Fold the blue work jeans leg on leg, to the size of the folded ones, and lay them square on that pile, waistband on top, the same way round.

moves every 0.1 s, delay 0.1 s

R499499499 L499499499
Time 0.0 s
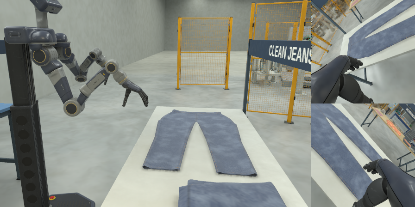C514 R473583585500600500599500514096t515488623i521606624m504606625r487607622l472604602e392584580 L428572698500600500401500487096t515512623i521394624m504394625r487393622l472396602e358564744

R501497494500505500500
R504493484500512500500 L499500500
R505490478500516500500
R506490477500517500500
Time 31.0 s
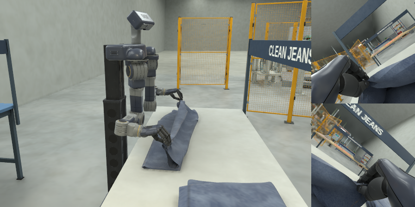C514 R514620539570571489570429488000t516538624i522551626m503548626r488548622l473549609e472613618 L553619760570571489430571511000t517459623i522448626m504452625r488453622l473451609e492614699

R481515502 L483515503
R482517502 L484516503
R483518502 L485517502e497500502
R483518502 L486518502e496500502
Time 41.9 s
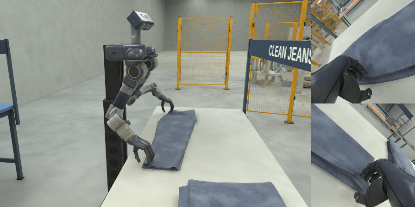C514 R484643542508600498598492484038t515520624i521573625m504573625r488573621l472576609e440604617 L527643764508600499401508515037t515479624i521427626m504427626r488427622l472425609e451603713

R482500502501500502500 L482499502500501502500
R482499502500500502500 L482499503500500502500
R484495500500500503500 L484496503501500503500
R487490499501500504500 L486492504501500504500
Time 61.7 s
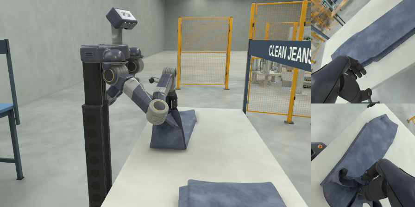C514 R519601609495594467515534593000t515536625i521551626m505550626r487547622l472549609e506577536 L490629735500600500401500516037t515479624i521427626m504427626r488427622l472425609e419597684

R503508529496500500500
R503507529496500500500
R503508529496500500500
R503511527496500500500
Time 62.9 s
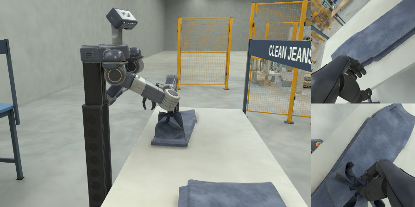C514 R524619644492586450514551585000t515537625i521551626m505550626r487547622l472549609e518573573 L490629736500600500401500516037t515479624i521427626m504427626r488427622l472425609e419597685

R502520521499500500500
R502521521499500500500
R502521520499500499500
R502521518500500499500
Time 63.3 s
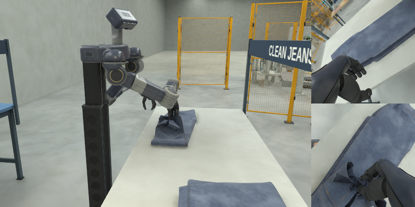C514 R526628654491585448513553584000t515537625i521551626m505550626r487547622l472549609e517573583 L490629736500600500401500516037t515479624i521427626m504427626r488427622l472425609e419597684

R502522516502500499500
R502524515503500499500
R501522514
R500513508502500500500
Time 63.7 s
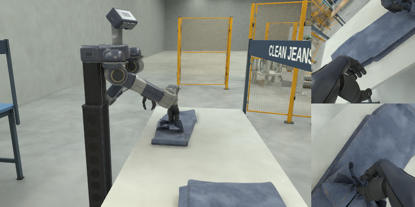C514 R527639661492586449514551585000t515537625i521551626m505550626r487547622l472549609e513576590 L490629736500600500401500516037t515479624i521427626m504427626r488427622l472425609e419597684

R499504503
R499500500501500499500
R499499499
hold
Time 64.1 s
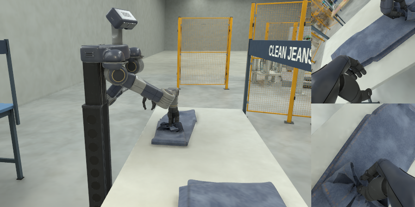C514 R527641663492586450514550585000t515537625i521551626m505550626r487547622l472549609e513576590 L490629735500600500401500516037t515479624i521427626m504427626r488427622l472425609e419597684

hold
hold
R499499499
R499498499
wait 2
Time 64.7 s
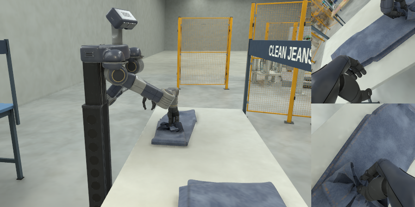C514 R527641663492587450514550585000t515537625i521551626m505550626r487547622l472549609e513576590 L490629736500600500401500516037t515479624i521427626m504427626r488427622l472425609e419597684

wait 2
R499499500502500500500t506542477i497476488m501487493r500501500l500501500
R499499501503500500500t503524488i499490495m500499496r499509501l498508501
R499499502504500500500t500497498i500512499m501511498r499518501l498519501
R499499502504500499500t500483500i499520499m501524500r499528501l500525500
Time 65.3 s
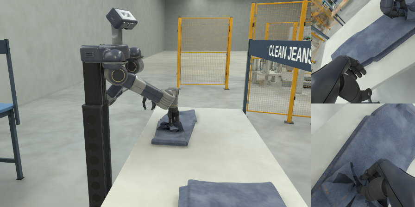C514 R527641663492588454514547587001t516538623i522555626m503554625r487556622l470557610e513577589 L490629736500600500401500516037t515479624i521427626m504427626r488427622l472425609e419597684

R499499502504500499500t499479501i499520499m501521500r501518499l502518499
R499499502504500499500i499515499m500515500
R499499502504500499500t500494500i500505500m500505500r501502499l501504499
R499499501504500500500m500501500
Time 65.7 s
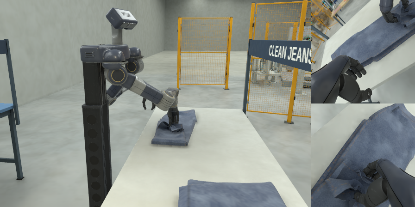C514 R527641665494591459515541590042t515518624i521575625m504575625r488574622l472575609e513579586 L490629736500600500401500516037t515479624i521427626m504427626r488427622l472425609e419597684

R500499501504500500500t500501500e501500494
R500500501504500499500i500499500m500499500
R499500501504500499500
R498500501504500500500t500503500i500499500r500496500l500495500
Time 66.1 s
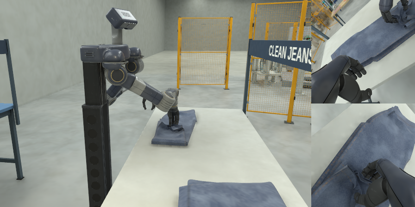C514 R528641666494593465515536592040t515519624i521574625m504574625r488574622l472577609e513579584 L490629736500600500401500516037t515479624i521427626m504427626r488427622l472425609e419597684

R499499502504500500500t500508499i500497500m500499500
R500499502504500499500t500509499i500496500m500498500r500496500
Rt500506499r500497500l501498500
Rt500502500m500498500r500497500l501497500
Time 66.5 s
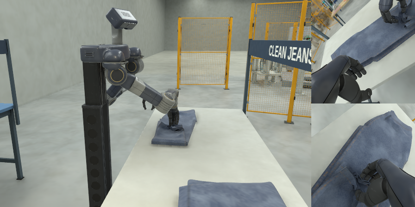C514 R528641667495595469515531594029t515528623i521571625m504573625r488570622l472572609e512581582 L490629736500600500401500516037t515479624i521427626m504427626r488427622l472425609e419597684

Rt500499501i500499500r500497500l500497500
Rl500497500
Rm500499500r500498500
R499499501502500500500t500499500i500499500r500498500l500498500
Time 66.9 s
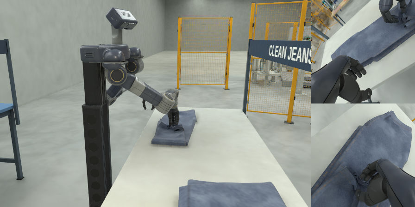C514 R528641667495595469515531594029t515527624i521570625m504571625r488567622l472569609e512581582 L490629736500600500401500516037t515479624i521427626m504427626r488427622l472425609e419597684

R499499504505500499500m500499500
R500500506507500499500
R500500507508500499500r500499500l500499500
R500499507508500499500
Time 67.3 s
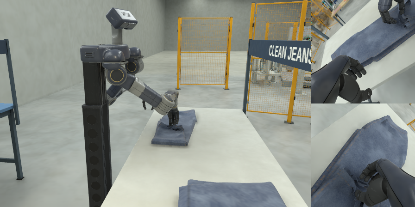C514 R528641670496598479515522596029t515526624i521569625m504570625r488565622l472567609e511583580 L490629736500600500401500516037t515479624i521427626m504427626r488427622l472425609e419597684

R500499507508500499500t500494500i500505500m500504500r500509500l500509500
R501500507508500498500r500510500
R501500508507500498500
R501499512507500499500
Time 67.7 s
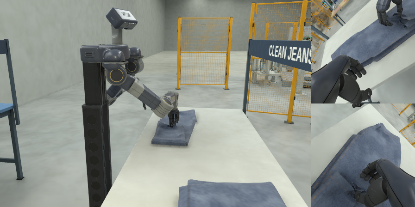C514 R529642674498599490516510598039t515520624i521574625m504574625r488574622l472576609e509586578 L490629736500600500401500516037t515479624i521427626m504427626r488427622l472425609e419597684

R502499517507500499500
R503498519506500499500
R503495518505500499500
R503490515e504492510
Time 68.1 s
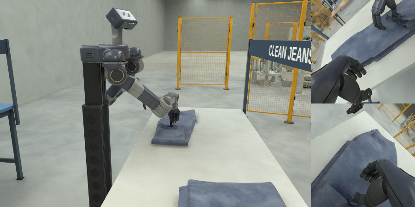C514 R531641683499600499516501599039t515520624i521574625m504574625r488575622l472576609e509586582 L490629736500600500401500516037t515479624i521427626m504427626r488427622l472425609e419597684

R504484510e506489508
R505480507e506489506
R504478506501500500500e506490506
R503482504
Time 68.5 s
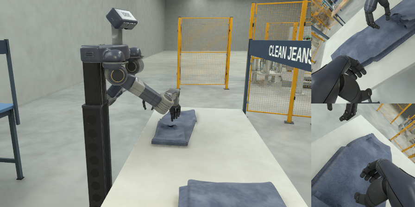C514 R533633687500600500516500599039t515520624i521574625m504574625r488575622l472576609e512581585 L490629736500600500401500516037t515479624i521427626m504427626r488427622l472425609e419597684

R501490502
hold
hold
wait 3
B500504500
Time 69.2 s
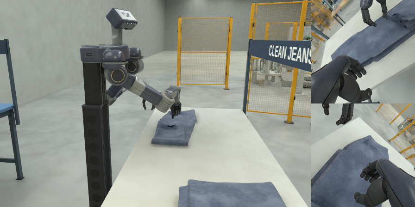C514 R534630687500600500516500599039t515520624i521574625m504574625r488575622l472576609e512580586 L490629736500600500401500516037t515479624i521427626m504427626r488427622l472425609e419597685

B501511500
B501519500
B501527500
B502534500
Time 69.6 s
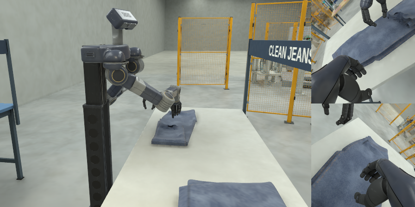C514 R535630693500600501516500599039t515520624i521574625m504574625r488575622l472576609e514580594 L491629741500600500401500516037t515479624i521427626m504427626r488427622l472425609e421597692

B503540500
R499500500 B503546500
B502551500
B503555500
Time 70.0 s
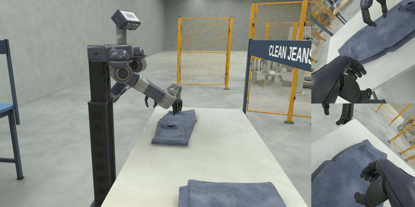C514 R539630711500600500516500599039t515520624i521574625m504574625r488575622l472576609e518580613 L495629760500600500401500516037t515479624i521427626m504427626r488427622l472425609e425597712

B503558500
B503560500
B503560500
B504560500
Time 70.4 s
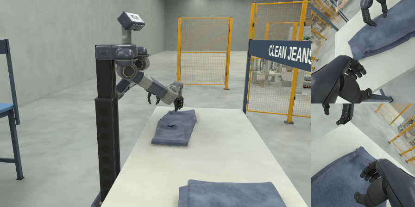C514 R544631737500600500516500599039t515520624i521574625m504574625r488575622l472576609e524580639 L500630785500600500401500516037t515479624i521427626m504427626r488427622l472425609e431597738

B503558500
B503555500
B503552500
B503547500
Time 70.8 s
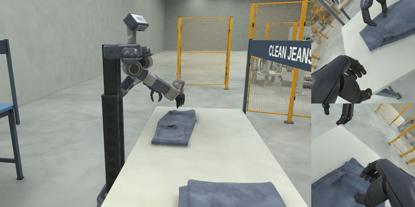C514 R550631762500600500516500599039t515520624i521574625m504574625r488575622l472576609e529580663 L506630810500600500401500516037t515479624i521427626m504427626r488427622l472425609e436597762

B502541500
B502535501
B501528500
B501520500
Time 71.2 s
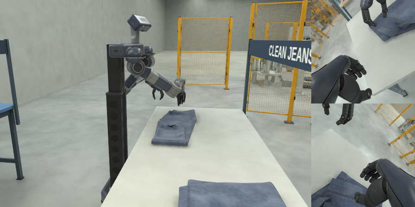C514 R554631779500600500516500599039t515520624i521574625m504574625r488575622l472576609e532580679 L509630828500600500401500516037t515479624i521427626m504427626r488427622l472425609e439597777

B501512500
hold
hold
hold
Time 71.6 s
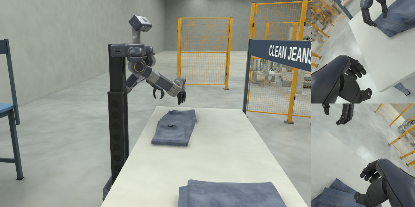C514 R555631784500600500516500599039t515520624i521574625m504574625r488575622l472576609e533580682 L510629832500600500401500516037t515479624i521427626m504427626r488427622l472425609e440597780

hold
hold
hold
hold
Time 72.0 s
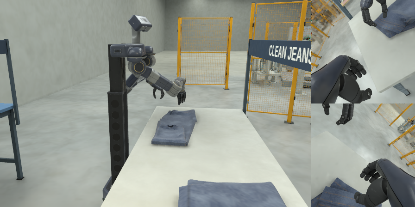C514 R554631783500600500516500599039t515520624i521574625m504574625r488575622l472576609e533580682 L510630832500600500401500516037t515479624i521427626m504427626r488427622l472425609e440597781

hold
hold
hold
R505503497499500500500t500495500i500504500m500504500r500504500l500505500
